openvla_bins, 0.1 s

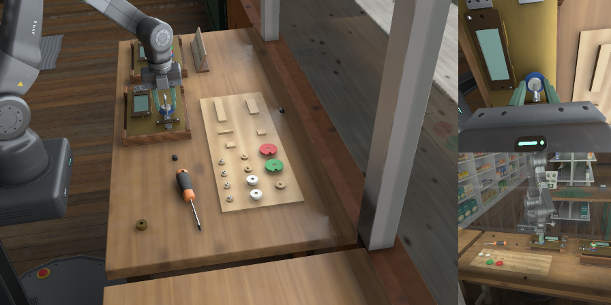R -187 -141 1447, 5 79 61, 99 -13 9, 36. Base. Camera 815, -4 -79 -61

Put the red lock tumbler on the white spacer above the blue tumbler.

128 119 122 128 128 128 98 128 128 128
